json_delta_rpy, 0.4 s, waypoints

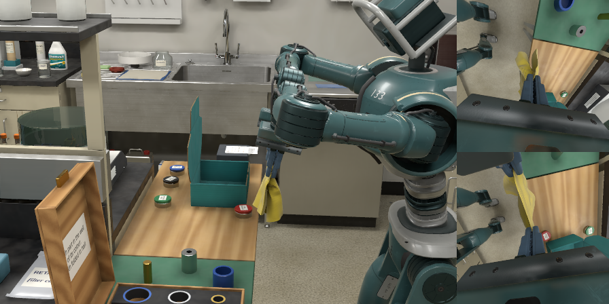R 370 -48 232, 21 14 -97, 98 0 21, 2. L 365 63 231, 20 -12 -97, 98 0 21, 3. Base. Camera 339 1445 760, 9 -94 -33, -100 -10 1

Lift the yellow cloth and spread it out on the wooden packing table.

{"right": {"position": {"x": 0.6, "y": -1.4, "z": -1.1}, "rotation": {"roll": -0.4, "pitch": 0.1, "yaw": -0.4}, "grip": 0.00}, "left": {"position": {"x": 0.9, "y": 1.1, "z": -0.3}, "rotation": {"roll": 0.3, "pitch": 0.1, "yaw": 0.0}, "grip": 0.01}, "base": {"forward": 0.1, "left": 0.0, "turn_left": 0.0}}
